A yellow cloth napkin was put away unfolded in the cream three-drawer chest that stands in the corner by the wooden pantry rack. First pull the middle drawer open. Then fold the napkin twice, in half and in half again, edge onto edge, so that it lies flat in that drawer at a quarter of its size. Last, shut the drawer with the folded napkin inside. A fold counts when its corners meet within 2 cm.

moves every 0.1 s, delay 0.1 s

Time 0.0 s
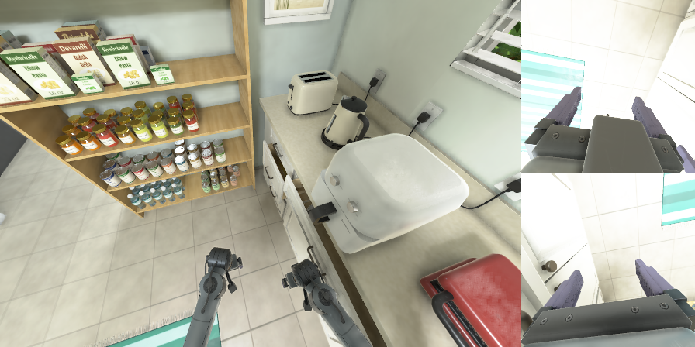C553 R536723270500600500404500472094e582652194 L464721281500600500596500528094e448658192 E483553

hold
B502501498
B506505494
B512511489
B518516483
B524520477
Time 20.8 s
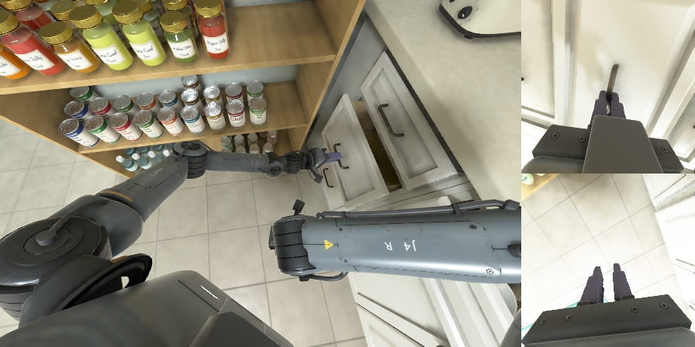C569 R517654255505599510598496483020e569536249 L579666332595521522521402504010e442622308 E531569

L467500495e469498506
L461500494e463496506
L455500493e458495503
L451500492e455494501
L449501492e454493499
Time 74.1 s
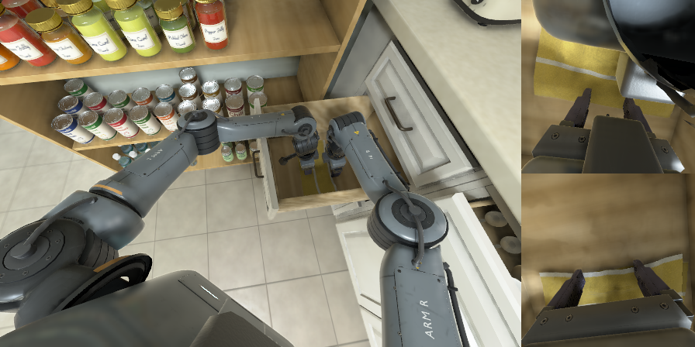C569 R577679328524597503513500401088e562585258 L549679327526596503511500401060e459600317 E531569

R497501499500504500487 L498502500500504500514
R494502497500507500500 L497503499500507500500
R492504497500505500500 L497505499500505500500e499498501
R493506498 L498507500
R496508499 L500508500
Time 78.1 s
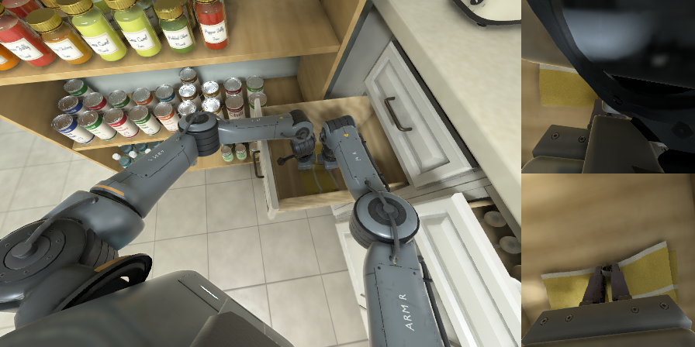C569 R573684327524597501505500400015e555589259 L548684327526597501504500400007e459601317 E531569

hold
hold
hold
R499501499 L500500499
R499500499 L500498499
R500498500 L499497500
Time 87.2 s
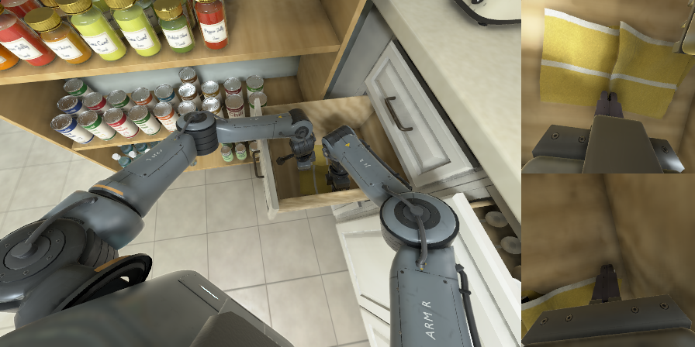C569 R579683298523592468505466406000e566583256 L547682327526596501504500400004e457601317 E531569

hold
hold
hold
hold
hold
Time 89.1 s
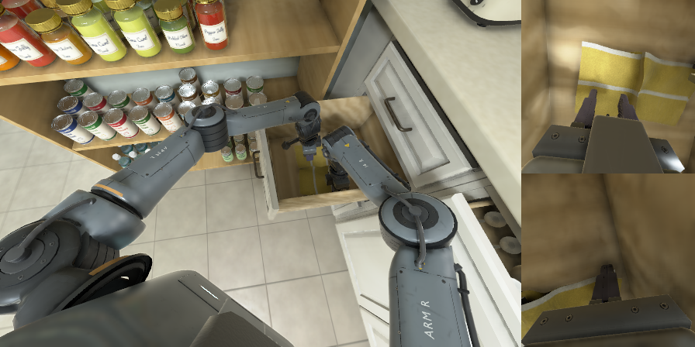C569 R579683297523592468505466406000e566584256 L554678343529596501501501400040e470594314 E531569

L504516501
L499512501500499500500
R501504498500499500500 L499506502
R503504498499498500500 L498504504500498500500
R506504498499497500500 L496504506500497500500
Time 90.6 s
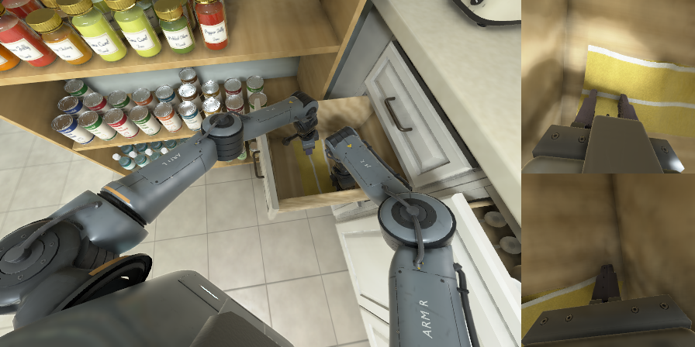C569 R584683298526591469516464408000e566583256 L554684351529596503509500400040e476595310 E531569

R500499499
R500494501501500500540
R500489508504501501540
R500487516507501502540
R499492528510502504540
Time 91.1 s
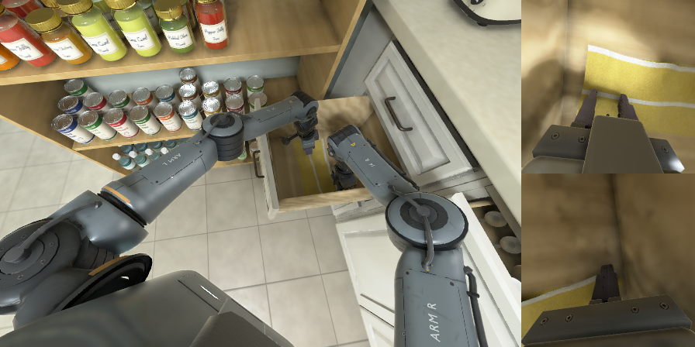C569 R584680301525593473516468406000e570580256 L554684351529596503509500400040e476595310 E531569

R498497538514503506540
R497500542515503507540
R498503540514502507528
R497509534511501506500
R497513525508501504500e482515505
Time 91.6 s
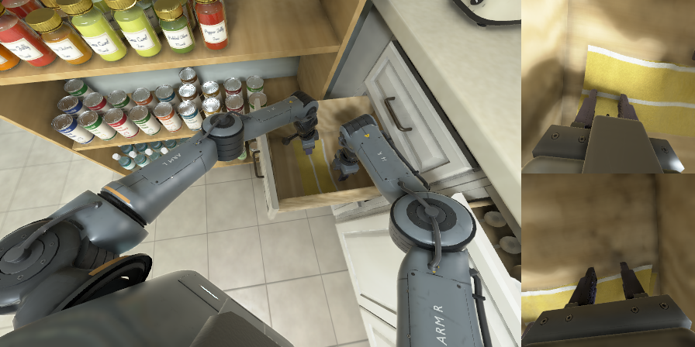C569 R583679321514599496513494401050e566583257 L554684351529596503509500400040e476595310 E531569

R497511514504500503500e485511503
R498508505502500501500e494507501
Re499504500
hold
R500501500
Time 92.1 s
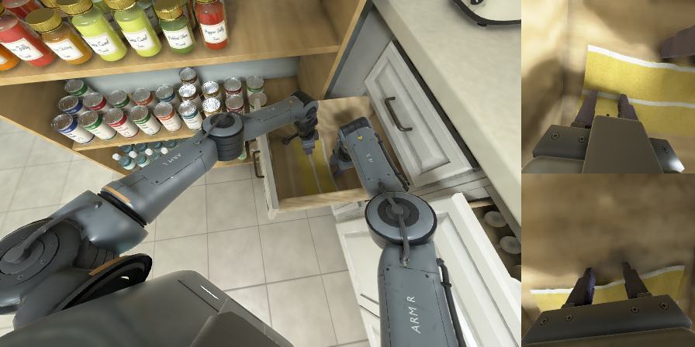C569 R582683327510599501513500401050e562587257 L554684351529596503509500400040e476595310 E531569

hold
hold
hold
hold
R499500499
R499501498
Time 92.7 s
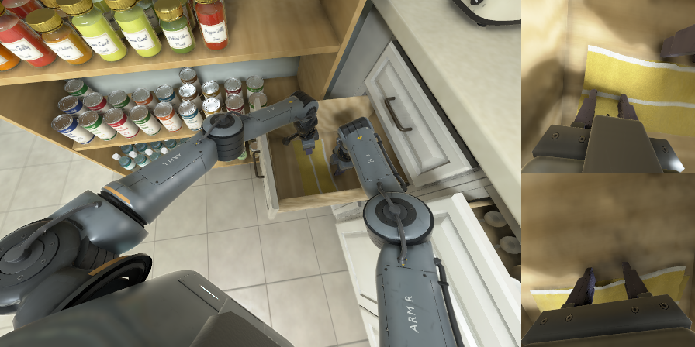C569 R582683327510599501513500401050e561587257 L554684351529596503509500400040e476595310 E531569

hold
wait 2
R500500500500500500472
R499499501500500499500
hold
R499499501500500499500
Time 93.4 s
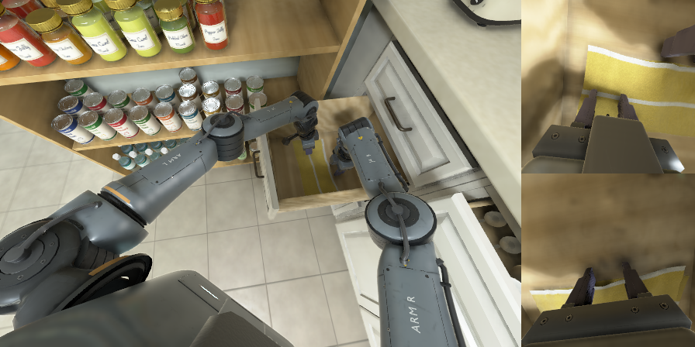C569 R582683327511599501513500401037e561587258 L554684351529596503509500400040e476595310 E531569

R499499501500500498500
R497500501
R495500501500500499500
R493500500
R492500499
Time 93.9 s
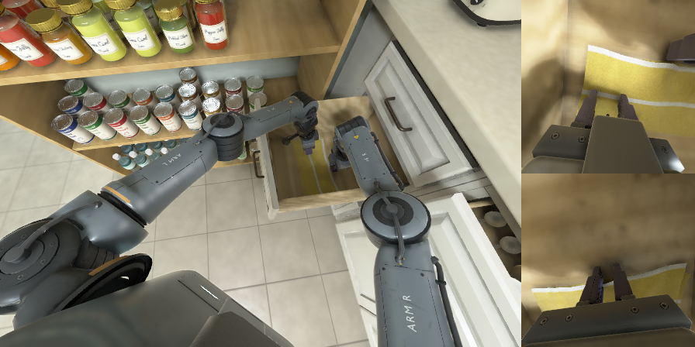C569 R580683327514599501513500401022e560586258 L554684351529596503509500400040e476595310 E531569

R493500499
R495502499
R496504500
R498506500
R499506499
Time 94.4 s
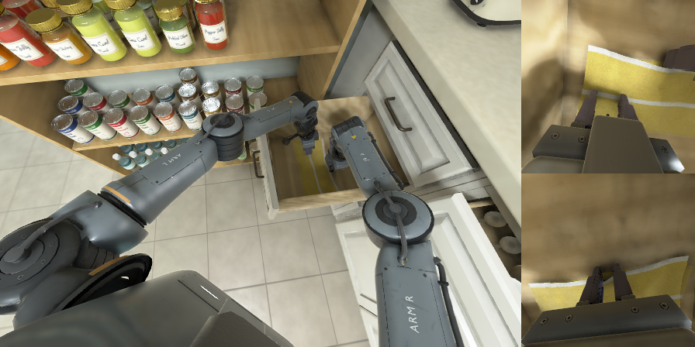C569 R578684327514599501513500401022e559587258 L554684351529596503509500400040e476595310 E531569

R499505499
hold
hold
L498498498
L497492496499500500540
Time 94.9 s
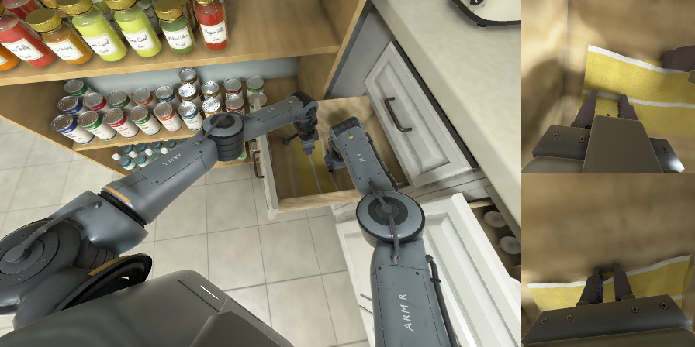C569 R578684327513599501513499401022e558587258 L554683351529596503509500400040e475595310 E531569

L498487490500500500540
L499486481500499500540
L499492470500499500540
L498497462500500500540
L498499459499500500531
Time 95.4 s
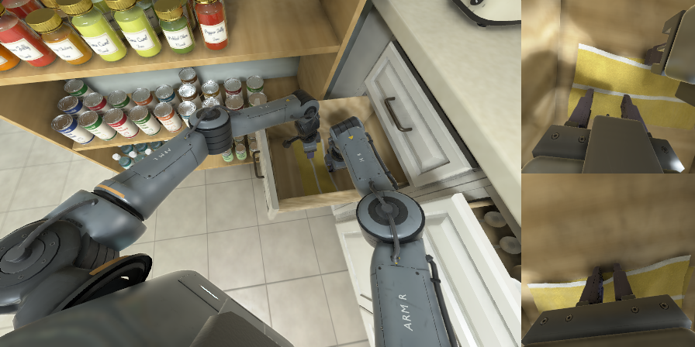C569 R578684327513599501513499401022e558587258 L554678341529596503510500401066e464597316 E531569

L499501460499499500500
L500504466
L500509473500500501500
L501512484
L501514492499500501500
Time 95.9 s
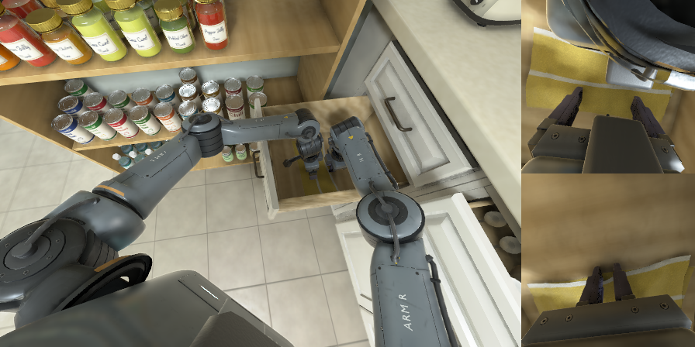C569 R578684327513599501513499401022e558587258 L554680323528596503511500401090e462602315 E531569

L499511498499500501500
L497506499500501501500
L495502499500502501500
L492502498500502501500
L490502498500503501500
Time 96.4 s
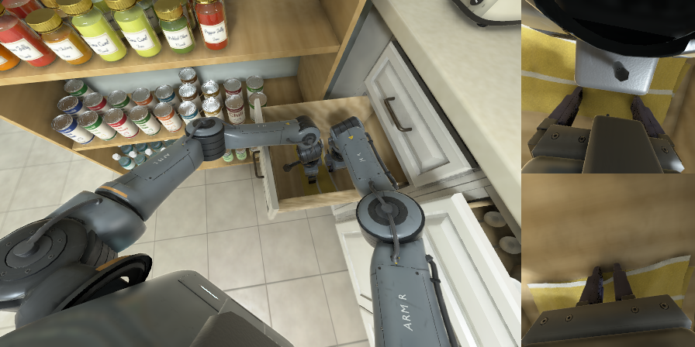C569 R578684327513599501513499401022e558587258 L553684322527596503510500400090e461603314 E531569

L490502498500503501500e494497504
L492502498499502501500
L494502498499502501500
L495502499
hold
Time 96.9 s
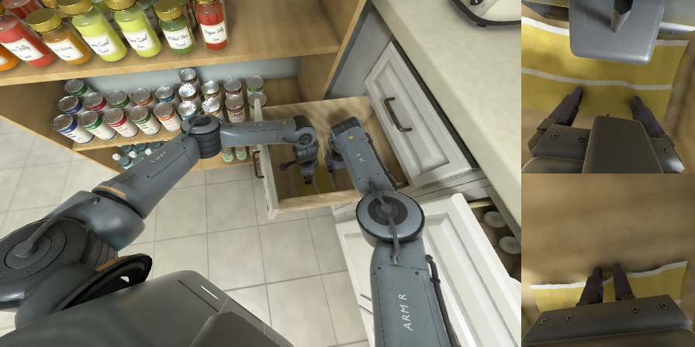C569 R578684327513599501513499401022e558587258 L550684321526596501505500400090e459602316 E531569

hold
L498502499
hold
R501506498499500499500
R500506498498500499500
R500506498498500499500e486509501 L496502499500500501500
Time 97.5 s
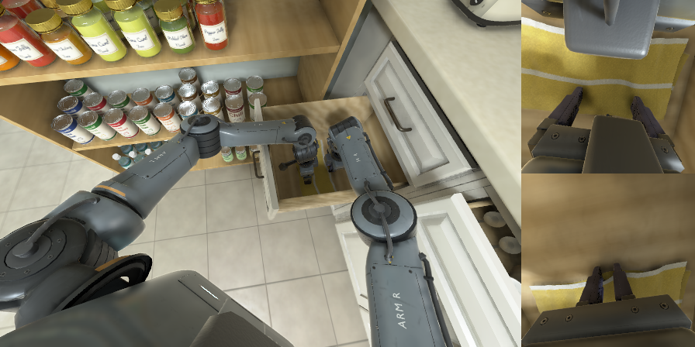C569 R578684327514599499513497401021e554589259 L549684321526597501505500400090e459602316 E531569

Re491508500 L495502499
R500506498499500499500 L493502499500500502500
R499506497 L491502498499501503500
L492502498
R499506496499500500500 L494502499500501502500
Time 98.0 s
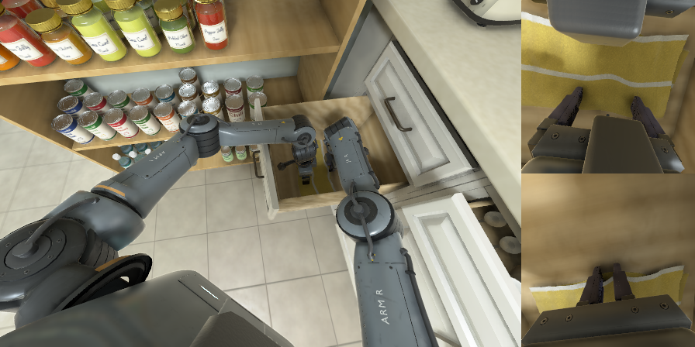C569 R578684328514599499513497401021e551591259 L547684321524597501504500400090e458602316 E531569

L495502499
hold
hold
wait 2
R499505496498500499500
R499505496497500500500
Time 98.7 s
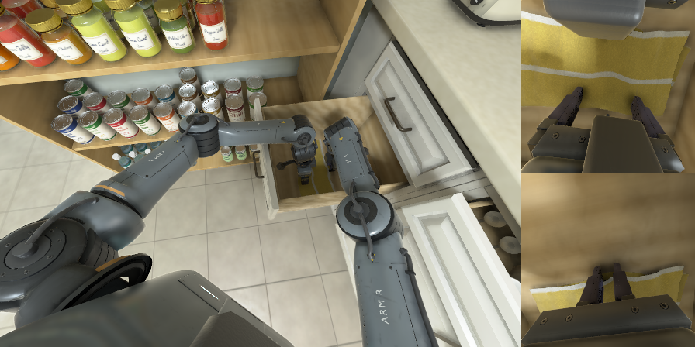C569 R578684328513599498513497401021e550591259 L546684321523597501503500400090e459602316 E531569

R498505496
R498505495
hold
R498505495
hold
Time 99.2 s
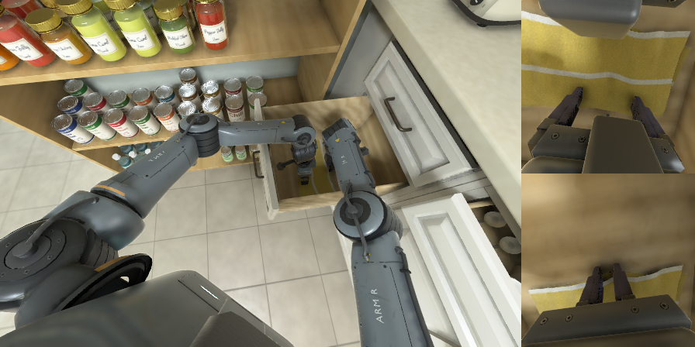C569 R578684328513599497513495401022e550591259 L546684321523597501503500400090e459602316 E531569

hold
L498497500500499500500
L499493500
L501488501500498499500
L503486502500497498460
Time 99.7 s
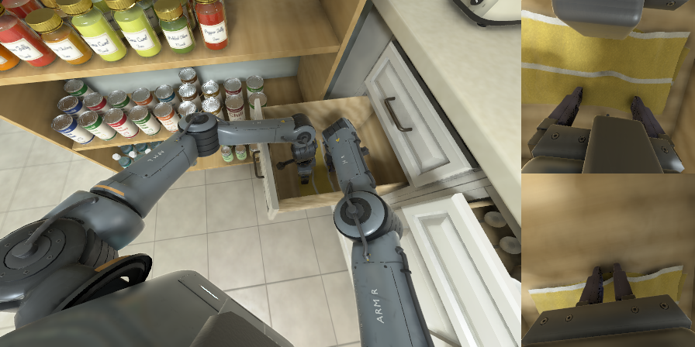C569 R578684328514599497513495401022e550591259 L546682321523597501504500400090e458601317 E531569

L504490504500497497460
L505496505500498497460
L506499505500498498500
L507499504500498497461
L506500504500498497500
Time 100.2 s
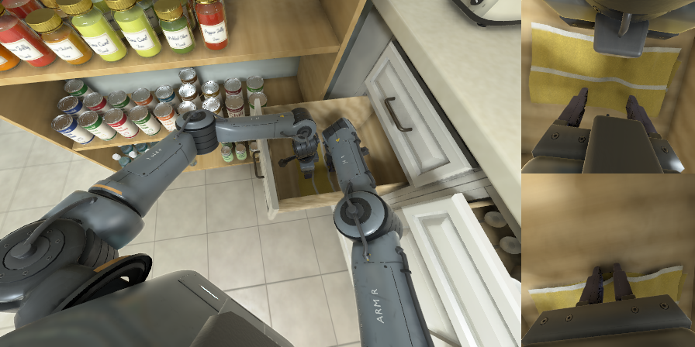C569 R578684328514599497513495401022e550591259 L549677324528596502509500400057e458600317 E531569

L504503504500498498500
L504508502
L502514500
L501514499
L499511499
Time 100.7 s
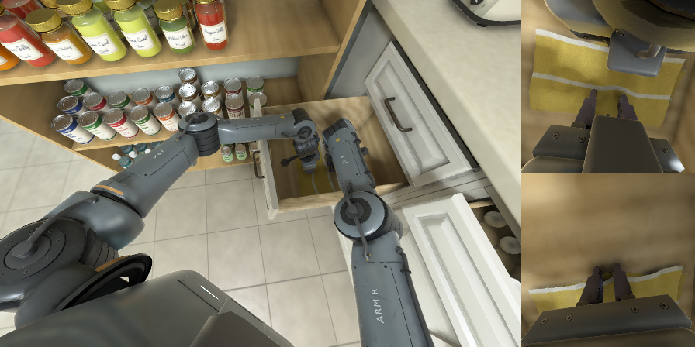C569 R578684328514599497513495401022e550591259 L552682326530595503511499401040e459602316 E531569

L497507499
L495503498500500501500
L493502498500500502500
L491502497500500502500
L490502497500500503500
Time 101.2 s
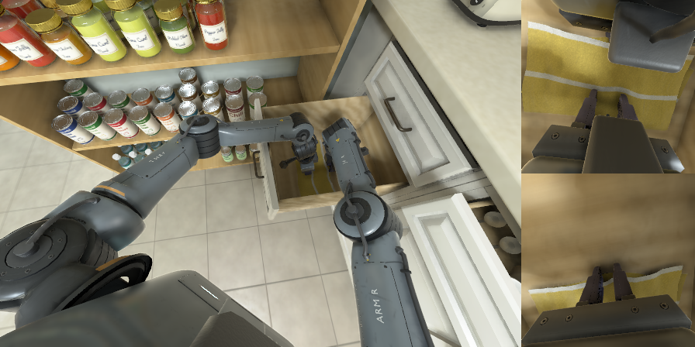C569 R578684328513599497513495401022e550591259 L550684326529596503511500401040e458603316 E531569

L490502497499500503500
L492502498499500502500
L494502498500500502500
hold
hold
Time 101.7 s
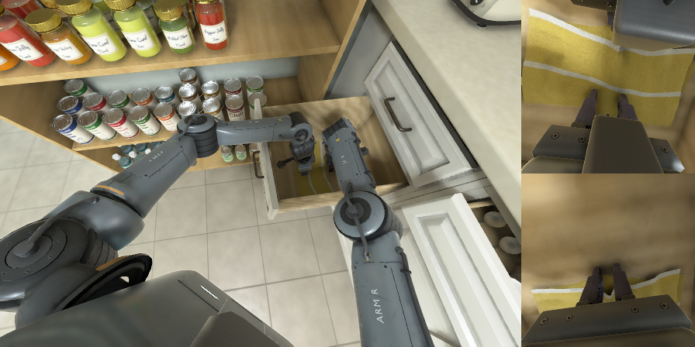C569 R578684328513599497513495401022e550591259 L547684325525597503511500401040e457603316 E531569

hold
L498501498
L498498498
L499494499499500500534
R498504494499500500500e509493500 L499489500
R498500493501500500500e521487499 L499487500500501500500
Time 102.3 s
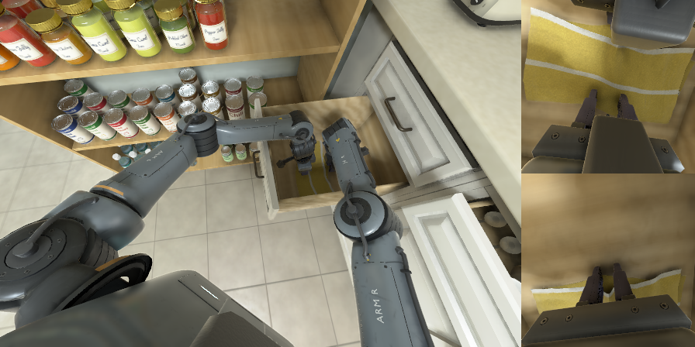C569 R578684327514599497513495401022e552590259 L546681325525597502511499401040e457602317 E531569

R498498493502501500500e528485496 L499487500500503500500
R499492497503501499540e530484495 L499489499500503499500
R498489501503501499540e522488495 L499493500
R497492502502501500540
R497496500502502501540
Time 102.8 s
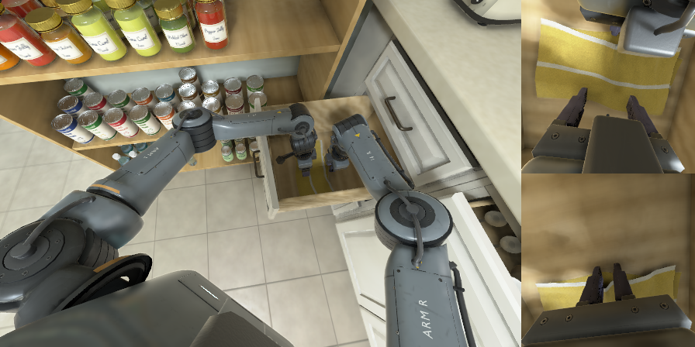C569 R577681326514599502511500401022e564583257 L546676326526597502508500400074e456599318 E531569

R499496499502503501540
R500497500501502500540
R499498501501501500531
L499500501
hold
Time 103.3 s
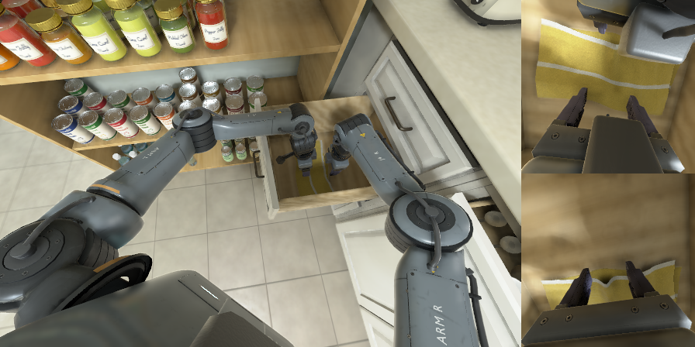C569 R576679326514599504508503400070e568581256 L546676326526597502508500400074e456600318 E531569

R500500499
hold
hold
hold
R499502501500502502483 L500503501500503500496
R499504501499504504500 L499506503500506500500
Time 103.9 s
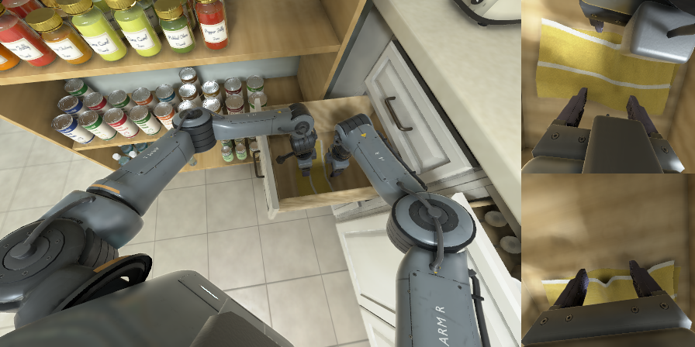C569 R576679326513599504507503400074e568581256 L546677326526597501506500400074e456600318 E531569

R498505501 L499509504
R497506502 L499510504
R498507501 L500509502
R500507500 L500508500
R501506500 L500508500
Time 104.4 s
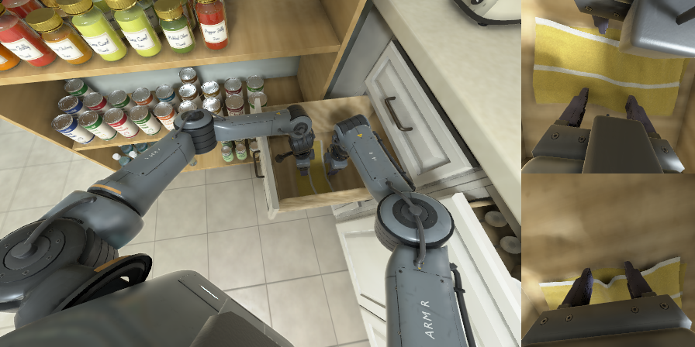C569 R575683327510599503505502400057e564585257 L546681327526597500503499400070e456601318 E531569

R500506501 L500507500
R500506501 L500507500
R500506500 L500507500
hold
R499506499501500500494 L499505499500500500490
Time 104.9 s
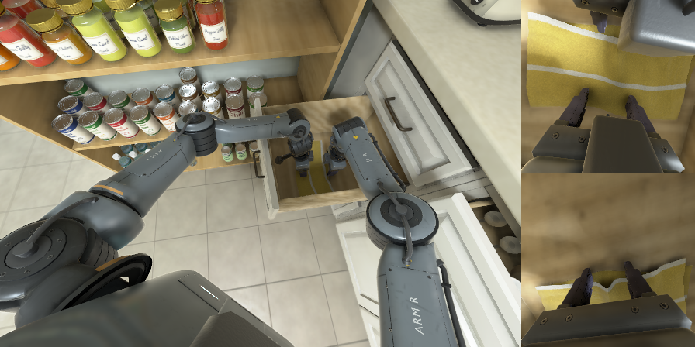C569 R575684327510599502504501400057e561587258 L546684327526597500503500400070e457602317 E531569

L498505499500500500490
hold
hold
hold
R499506500
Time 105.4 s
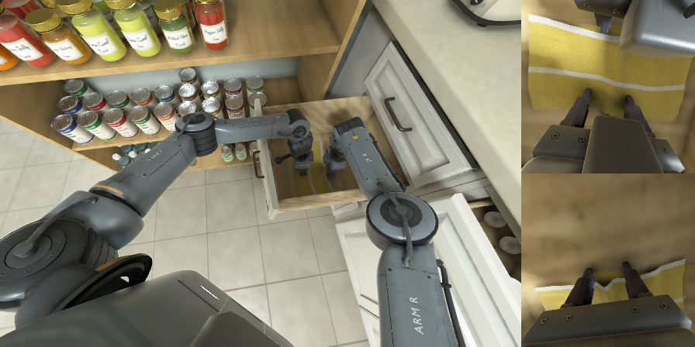C569 R575684327510599502504501400051e561587257 L546684328526597500503500400060e456602317 E531569

R499506500501500500497
hold
R499506500502500500495 L498505499500500501492
hold
R499505500501500500493 L498504499500500500490
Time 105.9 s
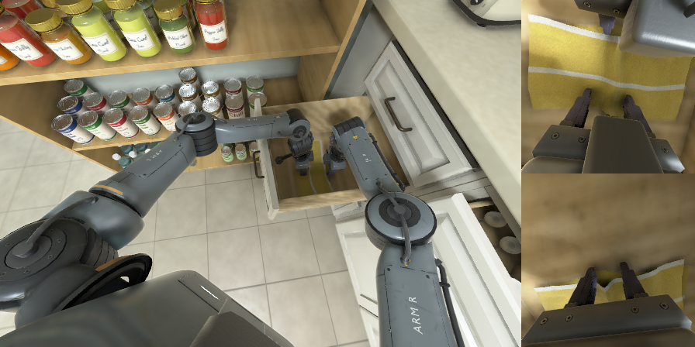C569 R576684327510599502504502400044e562587257 L546684328526597500503500400060e457602317 E531569

L497505499
R499506501501500499494 L497505499500500500490
L497505499500500501490
R498505500501500500497 L497504499500500501494
L498505498
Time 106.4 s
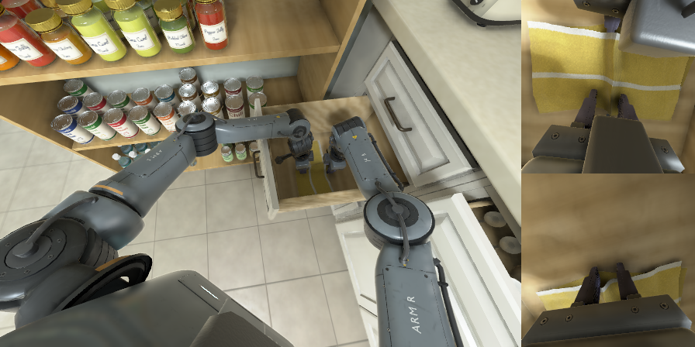C569 R576684327510599502504501400029e560587258 L546684328526597500503500400036e457602317 E531569

R498506500 L498505499500500500500
hold
hold
R498506499501500500509
hold
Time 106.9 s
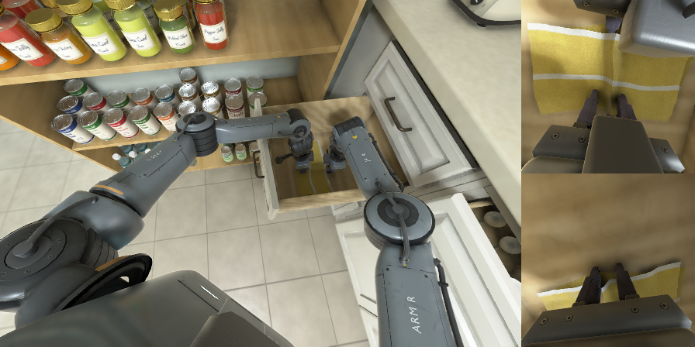C569 R576684327510599502504501400029e561587258 L546684328526597500503500400036e457602317 E531569

hold
hold
R499506498501500500508 L497505498
hold
R499505497500500500507
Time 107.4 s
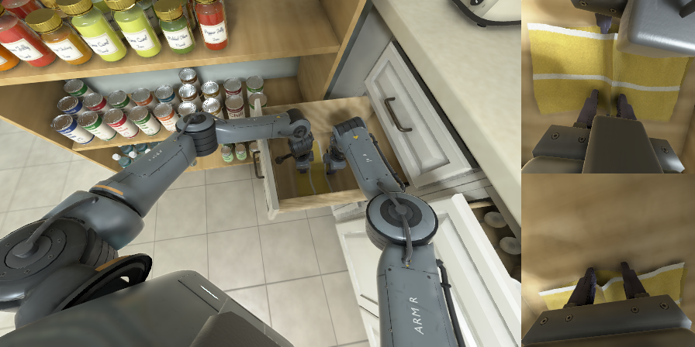C569 R575684328510599503504502400045e561587257 L546684328526597500503500400036e457602317 E531569

R499506497
hold
hold
R499505497
R499502497
R499498497
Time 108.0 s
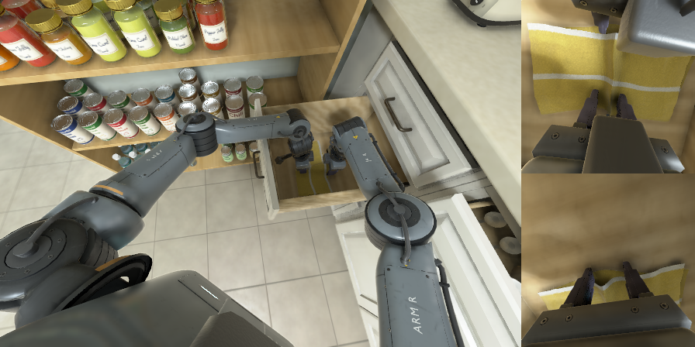C569 R575684327510599502504502400052e561587257 L546684328526597500503500400036e457602317 E531569

R500495498
R502494500
R501496500
hold
hold
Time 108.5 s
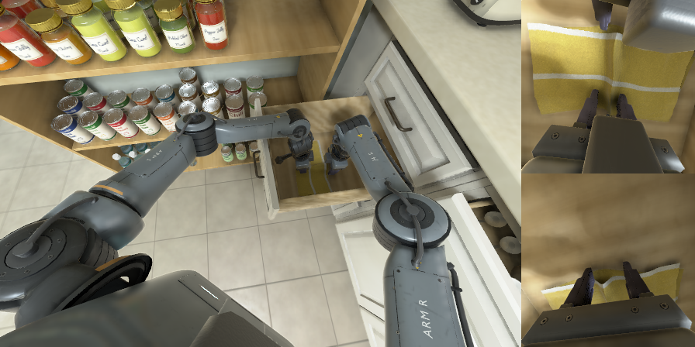C569 R576682327510599503504502400053e564585257 L546684328526596500503500400036e457602317 E531569

hold
R499502500499503498497
R497502502498505496500
R495502504
R496503503e477510504
R499504501e488506501
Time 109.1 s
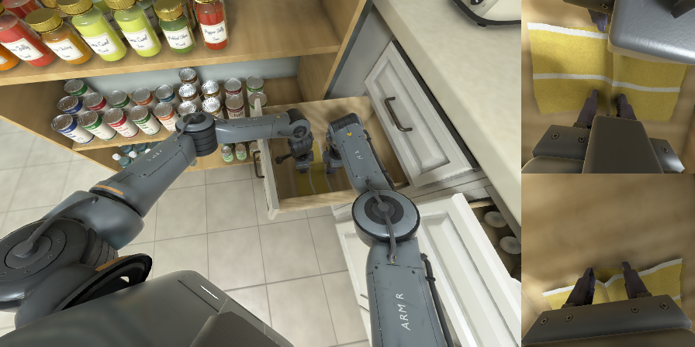C569 R575682329514599500500501400050e552589259 L546684328526596500503500400036e457602317 E531569

R499506500e496503500
R500506500e499502500
R500505499500500500494e499502500
Re499502500
R500504498500500499490 L498504498500500501494
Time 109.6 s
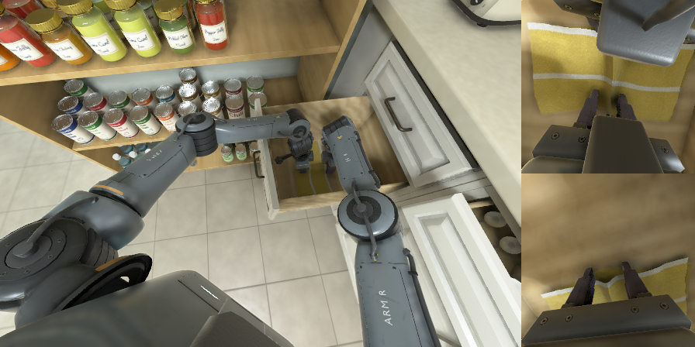C569 R575684329514599500500500400049e551590259 L546684328526597500503500400036e457602317 E531569

R499505499500500499493 L498505498
R499505499500500500490 L498505498500500500490
L498505498500500500490
R499505498500500500492 L498504498500500500490
L498505499500500500490
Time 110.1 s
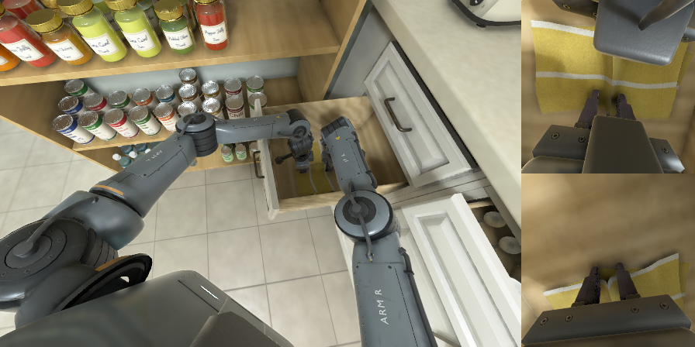C569 R575684329514599500499500400023e550591259 L546684327526597500503500400026e457602317 E531569

R499505498500500500492 L498505499500500500490
L498505499500500501490
R499504498500500500492 L498504499
R499504498500500500492
R498504498500500500495 L498503499500500500491
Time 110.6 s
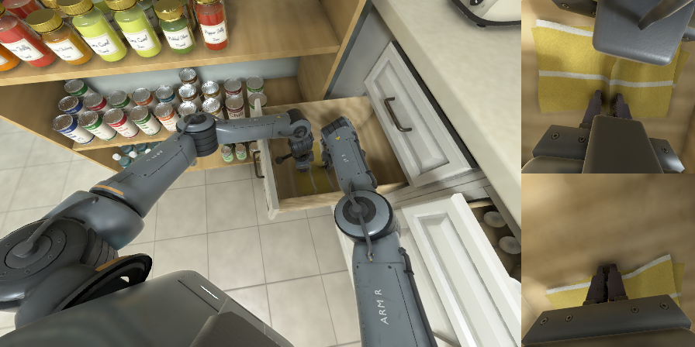C569 R575684329514599500499500400007e550591259 L546684327526597500503500400017e457602317 E531569

L498503499500500500492
L498503499500500500492
L498503499500500500492
hold
L498503499500500500494
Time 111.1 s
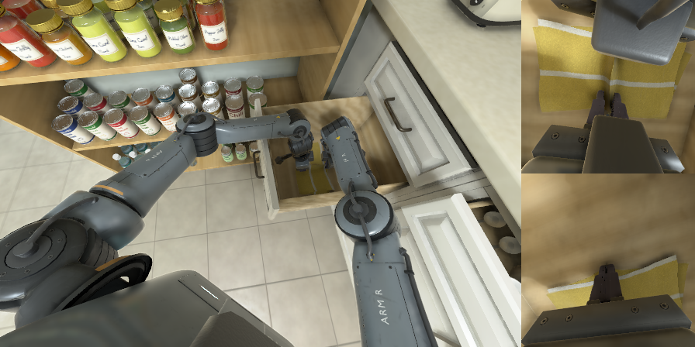C569 R575684329514599500499500400002e550591259 L546684327526597500502500400008e457602317 E531569

hold
Re504499500 L498502499
R499503497 L498501499e500497502
hold
L498502499
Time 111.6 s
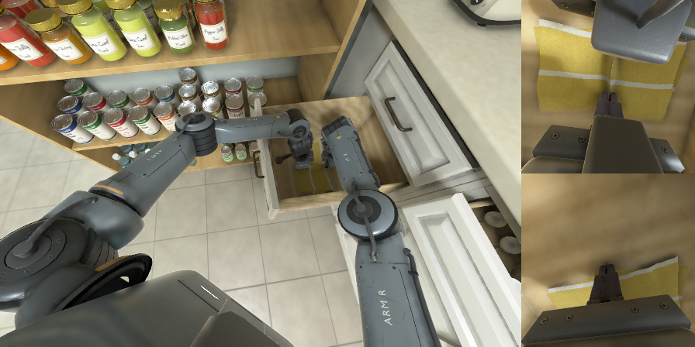C569 R575684329514599500499500400002e551589260 L546683328526597501502500400005e456601317 E531569

R499504498 L498502499500500501490
hold
hold
hold
R499502498500500499528
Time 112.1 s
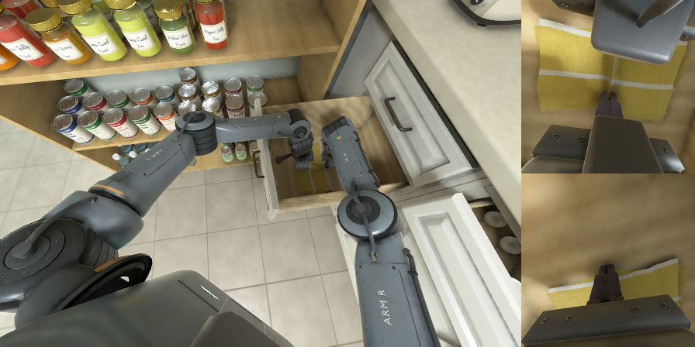C569 R575684329514599500499500400002e551590259 L546684328526597501502500400003e457601317 E531569

R499501498500499499500
R499499498
R499496498500499500500
R496495499500499501500
R492494500500498503500
